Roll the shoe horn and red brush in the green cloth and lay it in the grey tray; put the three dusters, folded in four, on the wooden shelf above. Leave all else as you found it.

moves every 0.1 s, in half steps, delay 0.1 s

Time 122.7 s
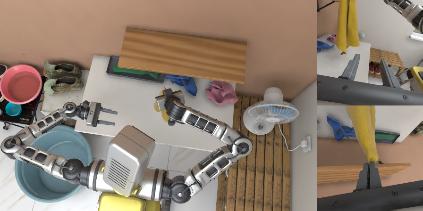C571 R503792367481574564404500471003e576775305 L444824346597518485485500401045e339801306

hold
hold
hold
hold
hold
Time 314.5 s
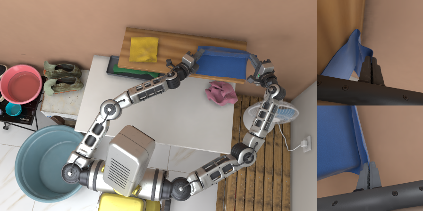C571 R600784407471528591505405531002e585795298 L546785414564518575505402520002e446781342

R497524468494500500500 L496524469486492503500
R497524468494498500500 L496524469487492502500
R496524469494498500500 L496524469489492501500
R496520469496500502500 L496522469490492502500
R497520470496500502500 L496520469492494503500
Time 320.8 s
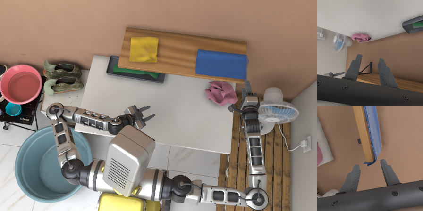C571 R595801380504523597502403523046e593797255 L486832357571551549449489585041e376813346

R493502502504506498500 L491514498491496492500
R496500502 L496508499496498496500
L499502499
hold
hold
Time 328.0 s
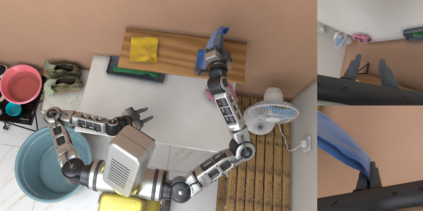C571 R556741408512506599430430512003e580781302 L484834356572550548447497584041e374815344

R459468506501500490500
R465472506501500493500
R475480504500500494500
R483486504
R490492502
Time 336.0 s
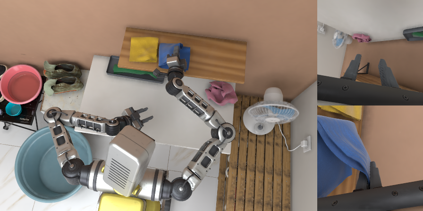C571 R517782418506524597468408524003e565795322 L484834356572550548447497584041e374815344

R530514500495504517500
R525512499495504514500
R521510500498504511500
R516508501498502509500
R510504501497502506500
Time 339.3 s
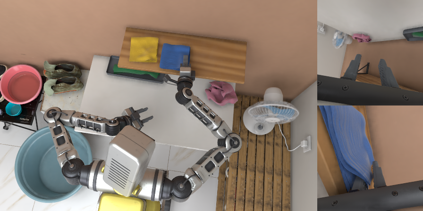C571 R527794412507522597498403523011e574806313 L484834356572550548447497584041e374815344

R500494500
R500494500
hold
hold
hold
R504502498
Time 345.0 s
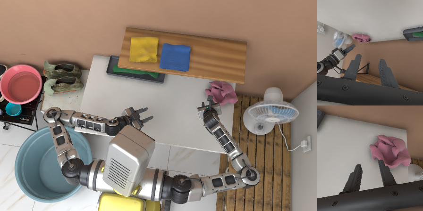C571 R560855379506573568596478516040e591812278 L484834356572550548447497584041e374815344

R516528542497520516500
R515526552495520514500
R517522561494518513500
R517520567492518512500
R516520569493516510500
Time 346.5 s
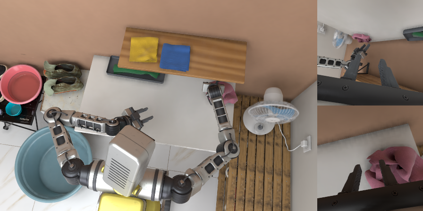C571 R569867410508582557599500486040e575821307 L484834356572550548447497584041e374815344

R502506507494508489500
R502510510494510483500
R503514511492512482500
R503514511494512483500
R502514510495510487500
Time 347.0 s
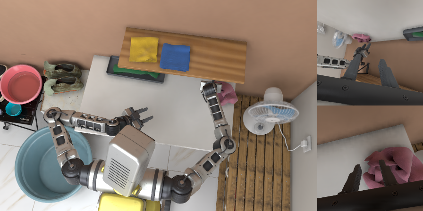C571 R570869412522583551597488478040e570821312 L484834356572550548447497584041e374815344

R500516508497506492500
R502516510
R502516507
R500514506500500500500
R500512506
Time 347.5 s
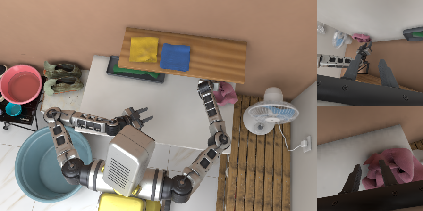C571 R570873414530582548595481474040e565822317 L484834356572550548447497584041e374815344

R500508503
R501504501
R500502500
R500500500500500500496
hold
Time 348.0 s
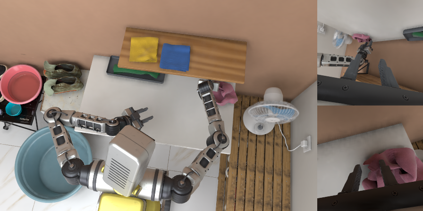C571 R570875415530582548595481474040e564822318 L484834356572550548447497584041e374815344

R504498498500500500496
R507498498500500500496
R507498498500500500496
R506498500500500500496
R506498500500500500496
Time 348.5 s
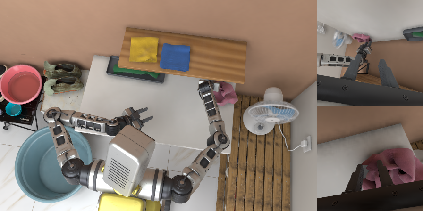C571 R571875415530582548595481474031e565822317 L484834356572550548447497584041e374815344

R506500500500500500496
R506500497500500500496
R506500497500500500496
R506500497500500500496
R506498500500500500496
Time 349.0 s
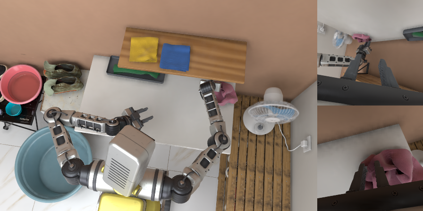C571 R573875414530582548595481474020e565822317 L484834356572550548447497584041e374815344

R506498500500500500496
R506498500500500500496
R506500497500500500496
R506500497500500500497
R504500498500500500497
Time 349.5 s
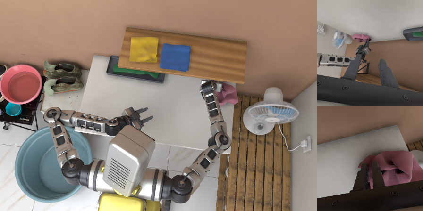C571 R574874414530582548595481474011e566822316 L484834356572550548447497584041e374815344

hold
R503500500500500500497
hold
hold
hold
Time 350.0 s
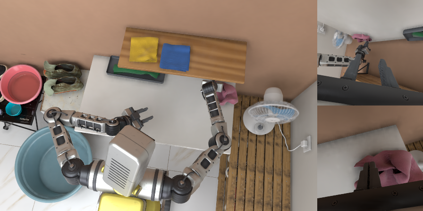C571 R575874414530582548595481474001e566822316 L484834356572550548447497584041e374815344

hold
R500498500500500500506
R499496499
R499490499501500501500
R500488497503500503500
R500484494504498504500
R495482490506496505500
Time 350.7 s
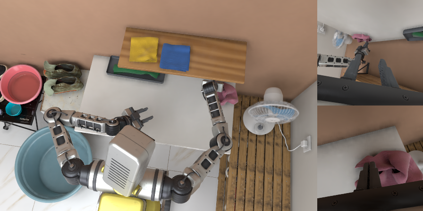C571 R575872413529582549595483474002e567821315 L484834356572550548447497584041e374815344

R497480486506496505500
R495478482506494505500e530490473
R493478472506492505500
R490480464506492505500
R484484453504490504500
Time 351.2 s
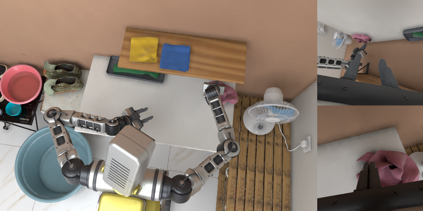C571 R573867408522580556597489478002e575820308 L484834356572550548447497584041e374815344

R480484447504488504500
R479484440504488504500
R477482439502486504500
R476480443502488504500
R475476447502490507500
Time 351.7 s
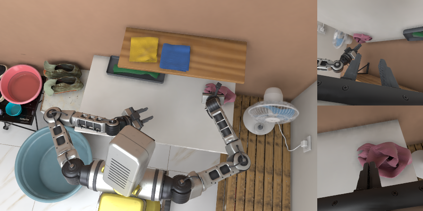C571 R568862392513579560599493489002e585817293 L484834356572550548447497585041e374815344

R472470450500490508500
R469464450499490510500
R465460452496492510500
R462456452495492512500
R461450454494492513500
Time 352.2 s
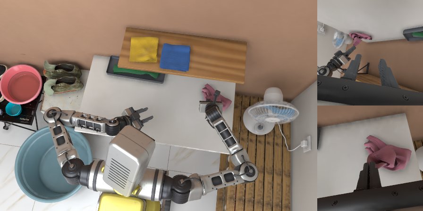C571 R559853379501580561600501497002e590812281 L484834356572550548447497584041e374815344

R460446458494492513500
R459444465494492513500
R460444472495490512500
R462442482493490510500
R464442492492488509500
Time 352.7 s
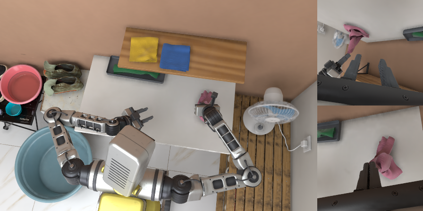C571 R549838369488582556599512505002e592807277 L484834356572550548447497584041e374815344

R464442497492484506500e493488534
R465442500493480502500e492482539
R463438502494476500500e487484547
R463436502493472499500
R465436503494470497500
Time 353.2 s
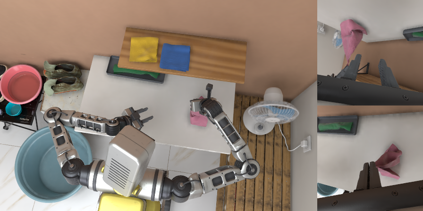C571 R539822368476585547596516521002e590804286 L484834356572550548447497584041e374815344

R465434503496470496500
R466436504496472496500
R468434506496474496500
R472434507497476497500
R475436510497478497500
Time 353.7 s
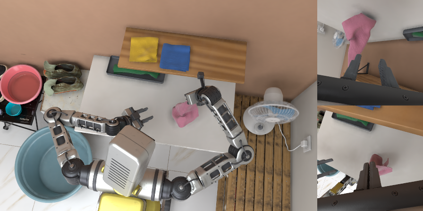C571 R529802370467588534587514547002e582796304 L484834356572550548447497584041e374815344

R478440510497482497500
R479444511497484497500e470454533
R485454511497486497500e478452518
R489464509500490497500
R493476505500494500500
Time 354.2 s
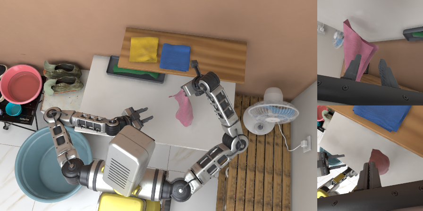C571 R525789372465590527580514558002e575787311 L484834356572550548447497584041e374815344

R496486504500496500500e494480500
R499494501e499486499
hold
R500500500
hold
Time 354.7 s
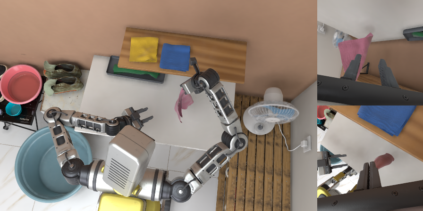C571 R524786373465590527579513560002e574783312 L484834356572550548447497584041e374815344

hold
hold
hold
hold
hold
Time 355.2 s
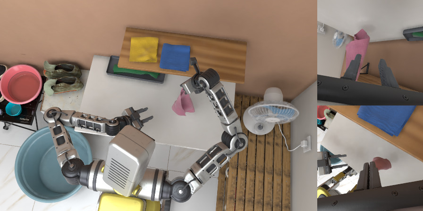C571 R524786373465590527579513560002e574783312 L484834356572550548447497584041e374815344

hold
hold
hold
hold
hold
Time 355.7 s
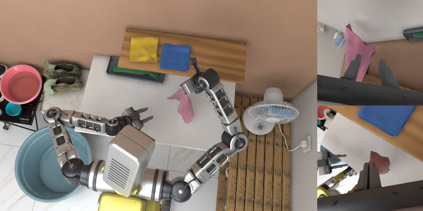C571 R524786373465590527579513560002e574783312 L484834356572550548447497584041e374815344

hold
hold
hold
hold
hold
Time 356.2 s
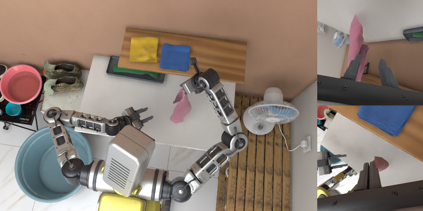C571 R524786373465590527579513560002e574783312 L484834356572550548447497584041e374815344

hold
hold
hold
hold
hold
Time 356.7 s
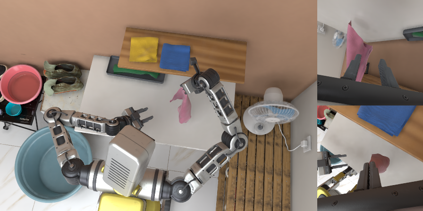C571 R524786373465590527579513560002e574783312 L484834356572550548447497584041e374815344

hold
hold
hold
hold
hold
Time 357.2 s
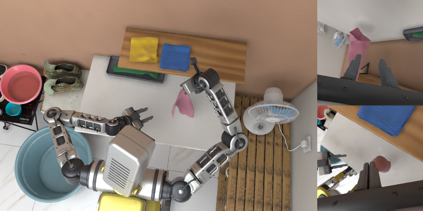C571 R524786373465590527579513560002e574783312 L484834356572550548447497584041e374815344

hold
hold
hold
hold
hold
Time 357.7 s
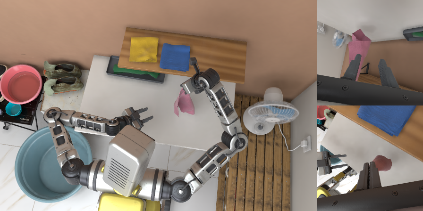C571 R524786373465590527579513560002e574783312 L484834356572550548447497584041e374815344

hold
hold
hold
hold
hold
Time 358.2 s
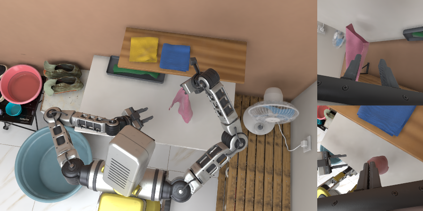C571 R524786373465590527579513560002e574783312 L484834356572550548447497584041e374815344

hold
hold
hold
hold
hold
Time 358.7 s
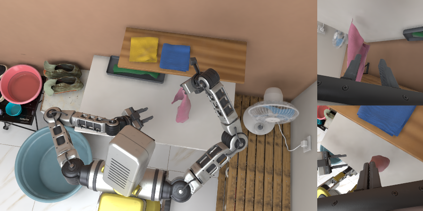C571 R524786373465590527579513560002e574783312 L484834356572550548447497584041e374815344

hold
hold
hold
hold
hold
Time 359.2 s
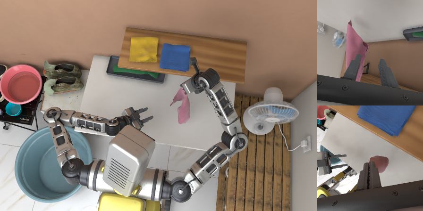C571 R524786373465590527579513560002e574783312 L484834356572550548447497584041e374815344

hold
hold
hold
hold
hold
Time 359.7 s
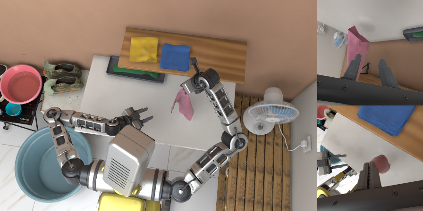C571 R524786373465590527579513560002e574783312 L484834356572550548447497584041e374815344

hold
hold
hold
hold
hold
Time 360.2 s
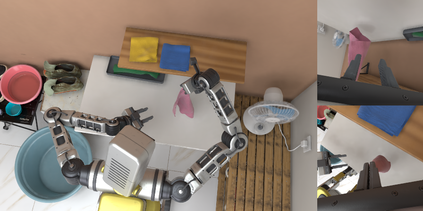C571 R524786373465590527579513560002e574783312 L484834356572550548447497584041e374815344

hold
hold
hold
hold
hold
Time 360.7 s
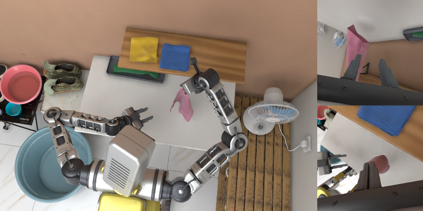C571 R524786373465590527579513560002e574783312 L484834356572550548447497584041e374815344

hold
hold
hold
hold
hold
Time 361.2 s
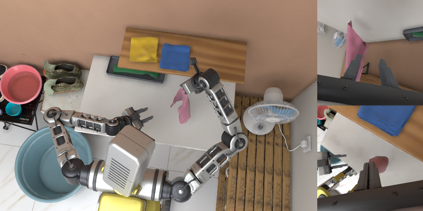C571 R524786373465590527579513560002e574783312 L484834356572550548447497584041e374815344

hold
hold
hold
hold
hold
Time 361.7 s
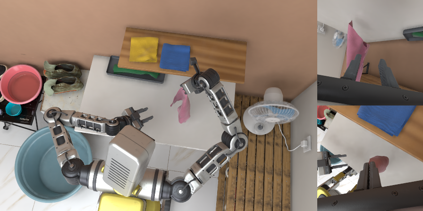C571 R524786373465590527579513560002e574783312 L484834356572550548447497584041e374815344

hold
hold
hold
hold
hold
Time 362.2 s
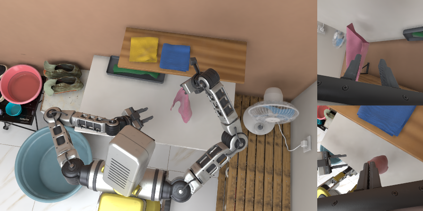C571 R524786373465590527579513560002e574783312 L484834356572550548447497584041e374815344

hold
hold
hold
hold
hold
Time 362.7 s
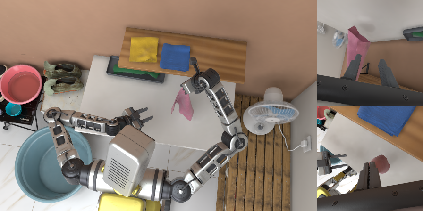C571 R524786373465590527579513560002e574783312 L484834356572550548447497584041e374815344

hold
hold
hold
hold
hold
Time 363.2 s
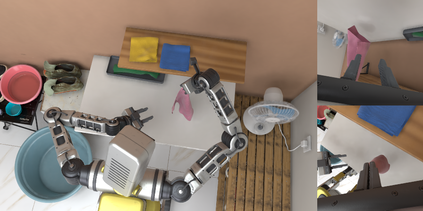C571 R524786373465590527579513560002e574783312 L484834356572550548447497584041e374815344

hold
hold
hold
hold
hold
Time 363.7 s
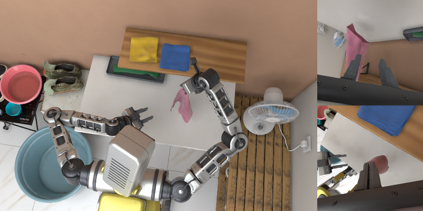C571 R524786373465590527579513560002e574783312 L484834356572550548447497584041e374815344

hold
hold
hold
hold
hold
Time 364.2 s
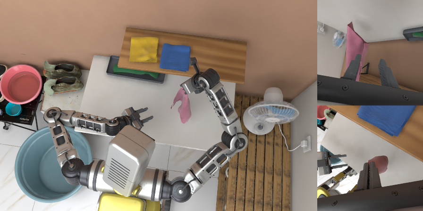C571 R524786373465590527579513560002e574783312 L484834356572550548447497584041e374815344

hold
hold
hold
hold
hold
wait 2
